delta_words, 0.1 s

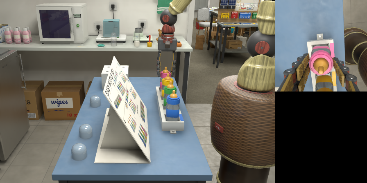R 149 440 1312, 0 100 0, 100 0 -5, 55. Base. Camera 578, 0 39 92, 100 -1 0

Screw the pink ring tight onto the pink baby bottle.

R left 1 down 2 away 1 cw 13 close 13 B500500500
